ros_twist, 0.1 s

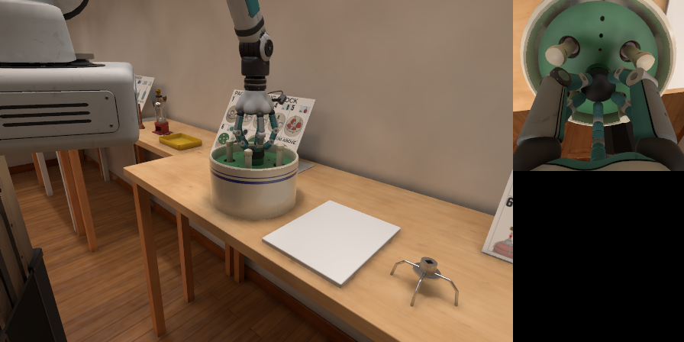R 459 316 1035, 0 0 -100, -63 -78 0, 41, tips 0 -29 147, 32 -9 148, 18 22 147, -17 22 146, -28 -9 147. Base. Camera 170 -446 1269, 34 87 -36, 93 -36 2

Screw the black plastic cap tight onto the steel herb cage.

twist: {linear: {x: -0.001, y: 0.005, z: 0.022}, angular: {x: 0.02, y: 0.00, z: 0.50}}
gripper: {position: 0.039}
thumb: {thumb_x: 0.000, thumb_y: 0.000, thumb_z: 0.000}
index: {index_x: 0.000, index_y: 0.000, index_z: 0.000}
middle: {middle_x: 0.000, middle_y: 0.000, middle_z: 0.000}
ring: {ring_x: -0.007, ring_y: 0.002, ring_z: 0.011}
little: {little_x: 0.000, little_y: 0.000, little_z: 0.000}
cmd_vel: {linear: {x: 0.000, y: 0.000}, angular: {z: 0.00}}
